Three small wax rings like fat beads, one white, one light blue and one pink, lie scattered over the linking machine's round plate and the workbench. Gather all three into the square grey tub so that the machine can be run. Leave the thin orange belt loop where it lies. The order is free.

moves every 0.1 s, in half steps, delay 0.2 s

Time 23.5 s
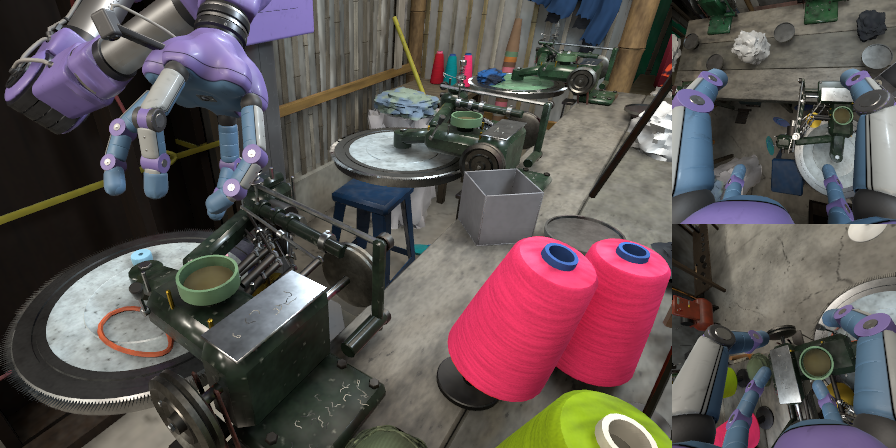C531 R456551353478576439510564576105t500458679i583500679m500582679r458500679 L595493571555582486509477403195t500610679i610500679m500390679r390500679

R472526527509474528500
R475526526508476526500
R483516517506486516500
hold
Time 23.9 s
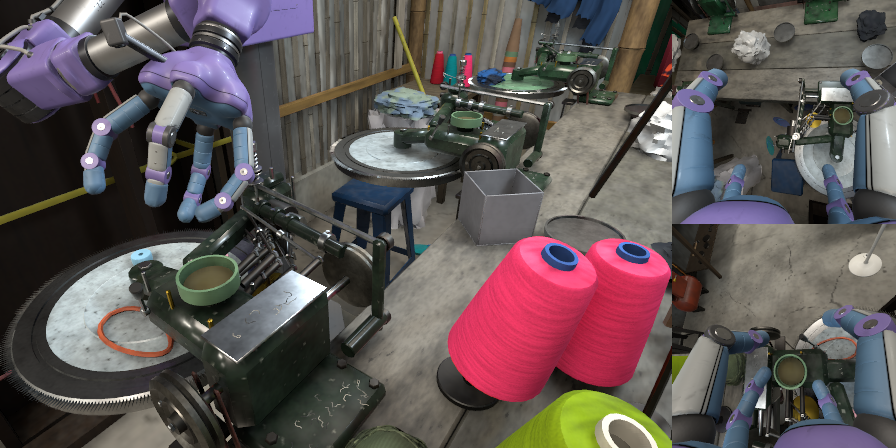C531 R451555358474574438485561578105t500458679i583500679m500582679r458500679 L595493571555582486509477403195t500610679i610500679m500390679r390500679

R500502500502500501500
hold
hold
R490512513504490511500
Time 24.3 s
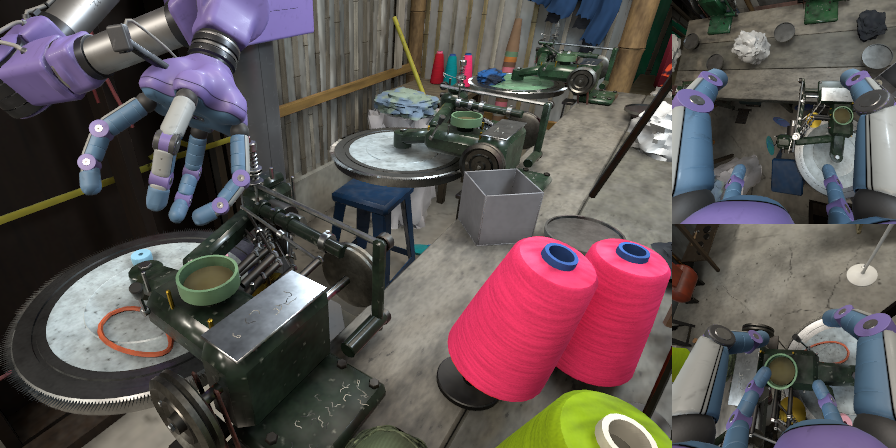C531 R450557360473574438478558578105t500458679i583500679m500582679r458500679 L595493571555582486509477403195t500610679i610500679m500390679r390500679

R477526525509480524500
R471532533511474529500
R473534534513474528500
R474536537514476526500
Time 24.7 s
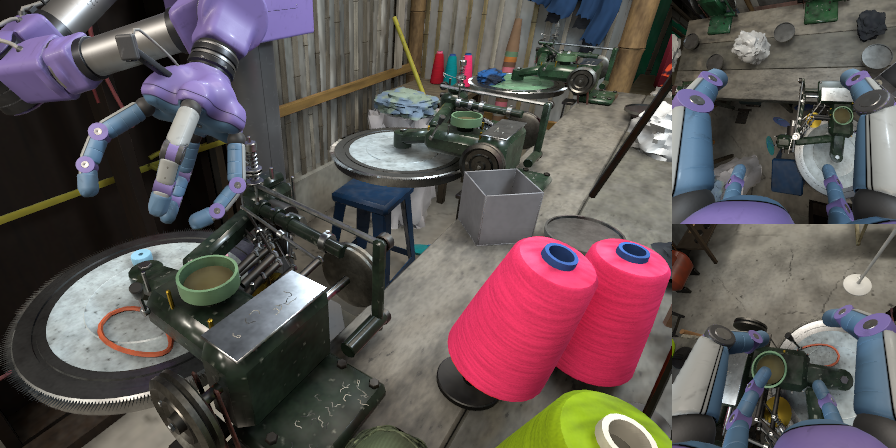C531 R446561364471573438461550577105t500458679i583500679m500582679r458500679 L595493571555582486509477403195t500610679i610500679m500390679r390500679

R473536538514476526500
R470538541516476527500
R470538541518476528500
R469540543519476526500
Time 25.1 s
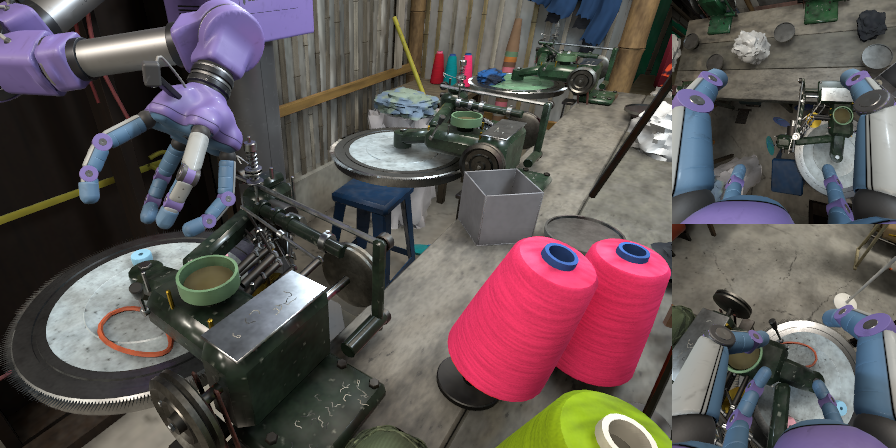C531 R440569372467572439439533572105t500458679i583500679m500582679r458500679 L595493571555582486509477403195t500610679i610500679m500390679r390500679

R468540545519478526500
R466540546520478524500
R465540548521478525500
R464540549521478525500
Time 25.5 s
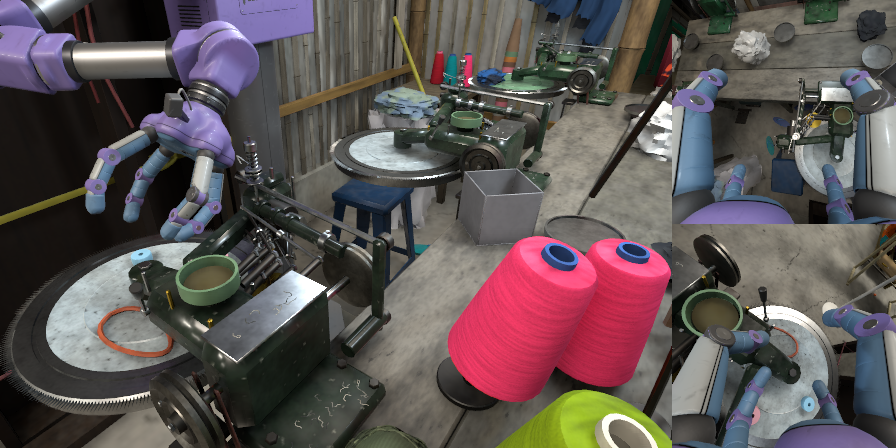C531 R434576381464573442424513564105t500458679i583500679m500582679r458500679 L595493571555582486509477403195t500610679i610500679m500390679r390500679

R462540553522478524500
R459540551524480524500
R458538553524480524500
R456538557525480523500
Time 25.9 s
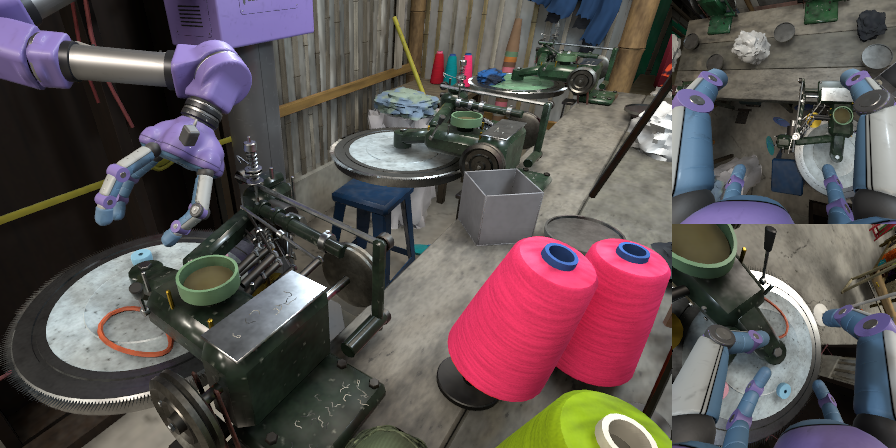C531 R426584392460574447414489550105t500458679i583500679m500582679r458500679 L595493571555582486509477403195t500610679i610500679m500390679r390500679

R455536559527480523500
R455532559527482522500
R455530554524484520500
R466522539517488515500
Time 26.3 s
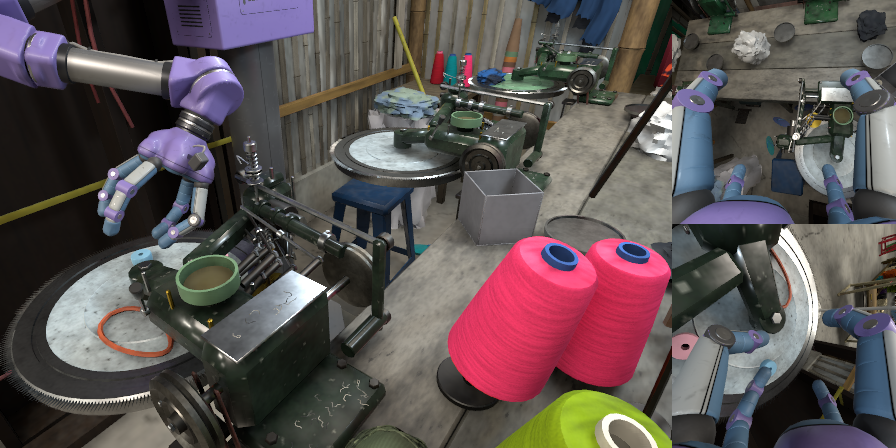C531 R415593406453576455412464531105t500458679i583500679m500582679r458500679 L595493571555582486509477403195t500610679i610500679m500390679r390500679

R478514529514494509500
R490506513
R497502503504500502500
hold
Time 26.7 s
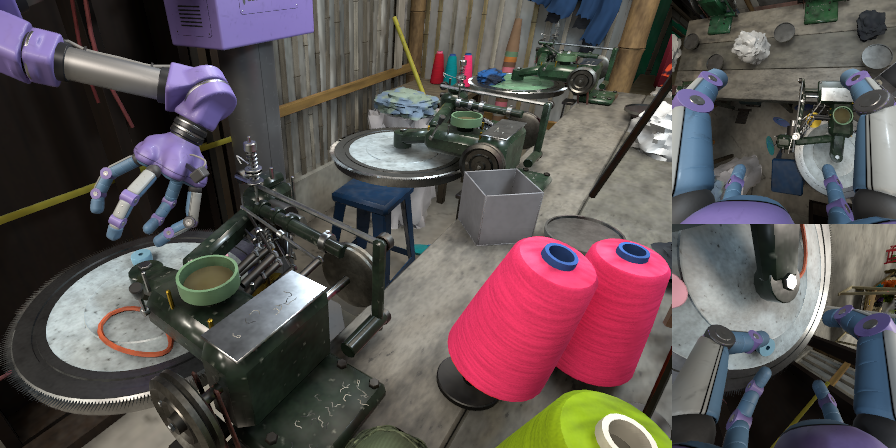C531 R409597412450577459413455521105t500458679i583500679m500582679r458500679 L595493571555582486509477403195t500610679i610500679m500390679r390500679

hold
hold
R495510497t500494500i489500500m500489500r494500500
R486522496
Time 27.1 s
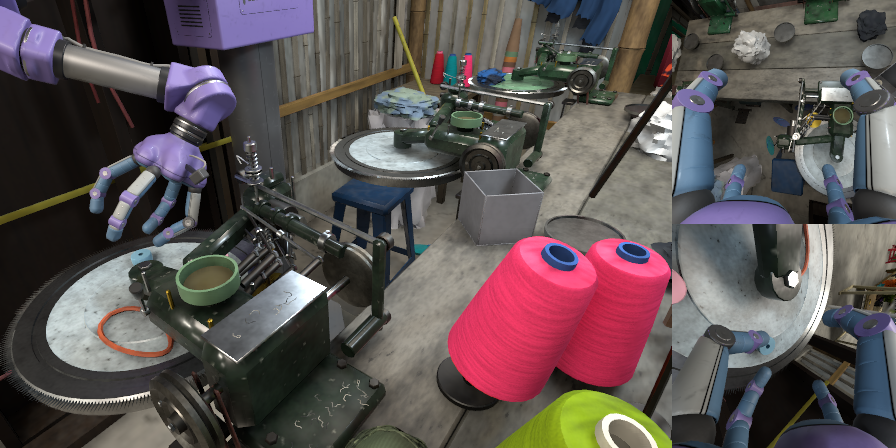C531 R409597412450577460413455521105t500458679i583500679m500582679r458500679 L595493571555582486509477403195t500610679i610500679m500390679r390500679

R478536494i489500500m500489500
R476542495i488500500m500488500
R479536497i488500500m500488500
R487524499i488500500m500488500
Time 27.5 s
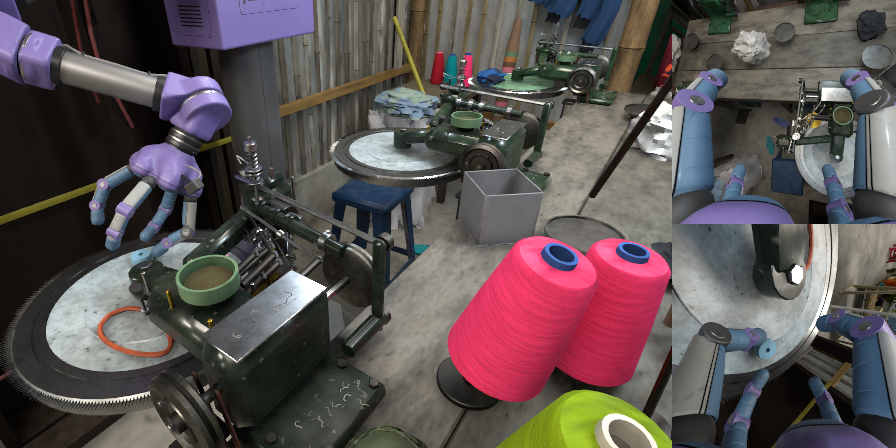C531 R405603411450577460414454521098t500452679i570500679m500570679r452500679 L595493571555582486509477403195t500610679i610500679m500390679r390500679

R495512497i488500500m500488500
R498504499i488500500m500488500
Rt500501499i498500499m500498499r503500499
Rt500505498i494500498m500494498r509500498
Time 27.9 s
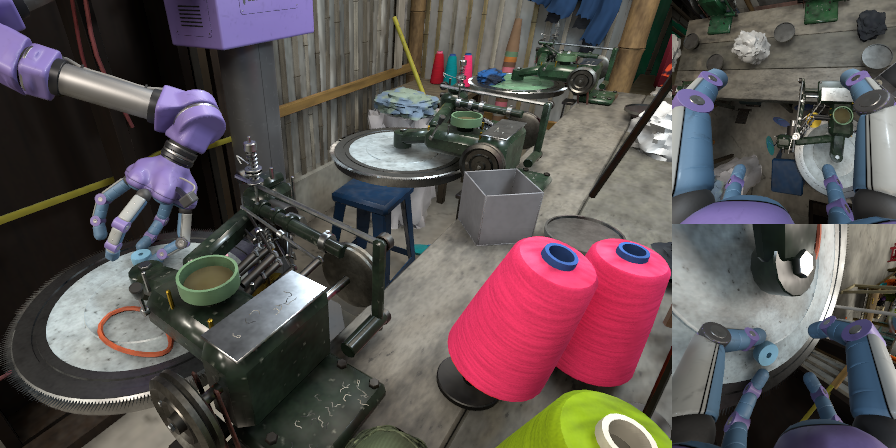C531 R403607411450577460413455521083t500452679i555500679m500555679r452500679 L595493571555582486509477403195t500610679i610500679m500390679r390500679

Rt500499500i495500500m500496500r499500500
Rt500510501i489500501m500489501r509500501
R502502501t500509501i490500501m500490501r509500501
Rt500512500i488500500m500488500r511500500
